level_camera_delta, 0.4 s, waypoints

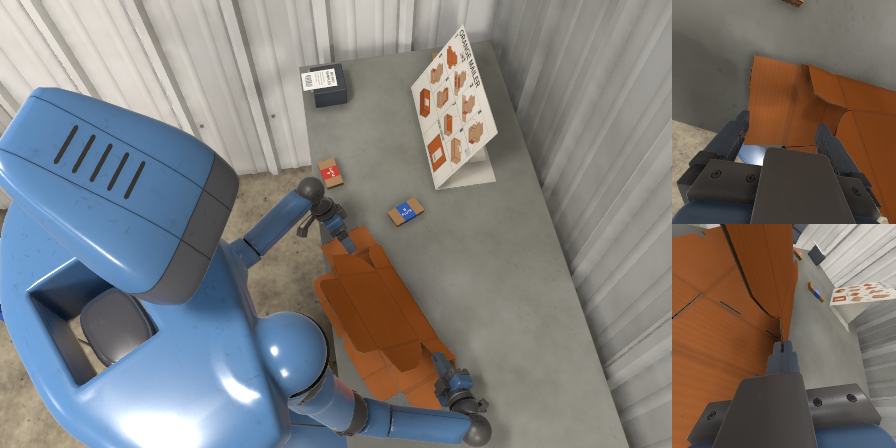R 172 1570 430, -28 38 88, 45 -76 47, 2. L -77 1556 783, 34 92 -19, 44 -34 -83, 94. Base. Camera 2404, -6 88 47, 100 6 0

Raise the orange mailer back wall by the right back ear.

R504498503495502513503 L500500500 B500500500
